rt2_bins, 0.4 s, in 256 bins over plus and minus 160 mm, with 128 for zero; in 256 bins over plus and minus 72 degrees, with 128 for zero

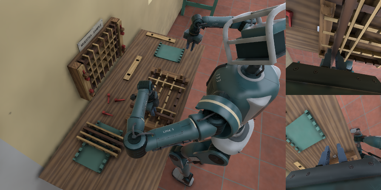R 420 -340 172, 0 0 -100, -100 1 0, 22. L 332 206 128, -26 -7 -96, 26 -97 0, 13. Base. Camera 59 678 1039, 35 -47 -81, -79 -61 1

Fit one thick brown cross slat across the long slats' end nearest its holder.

0 128 128 128 128 128 128 203 128 128 104 128 128 128 255 128 128 128
